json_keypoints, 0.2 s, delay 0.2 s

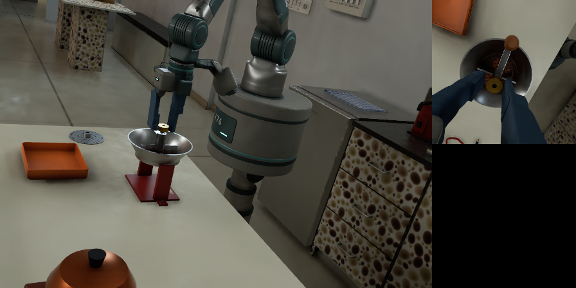R 511 263 183, 0 0 -100, -100 -4 0, 37. Camera 1035 1236 580, -54 -77 -35, -84 49 22
{"arm": {"points": [511.2, 262.9, 303.5, 539.6, 263.8, 183.5, 482.6, 261.7, 183.5]}}

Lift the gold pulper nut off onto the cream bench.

{"arm": {"points": [517.8, 276.8, 303.0, 535.6, 255.1, 182.9, 499.8, 299.5, 183.1]}}
